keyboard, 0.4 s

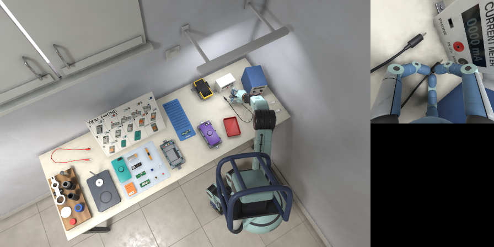R 360 1587 876, -34 77 54, 51 -33 80, 11, tips 0 -13 132, 12 7 133, -12 7 133. Base. Camera 1596, 1 92 38, 100 -1 0

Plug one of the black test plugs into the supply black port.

> f1 x11 thumb 0 4 -1 index -4 -3 0 middle 3 -2 -1
